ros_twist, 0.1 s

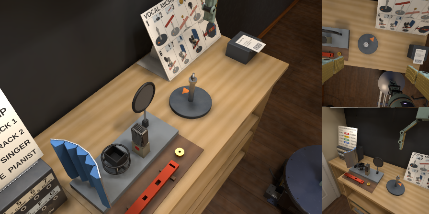R 615 381 1225, 1 0 -100, 0 -100 0, 176. Base. Camera 245 1163 1711, 41 -52 -75, -78 -63 0

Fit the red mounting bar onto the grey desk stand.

twist: {linear: {x: 0.000, y: 0.000, z: 0.000}, angular: {x: 0.00, y: 0.00, z: 0.00}}
gripper: {position: 0.176}
cmd_vel: {linear: {x: 0.121, y: 0.000}, angular: {z: 0.01}}
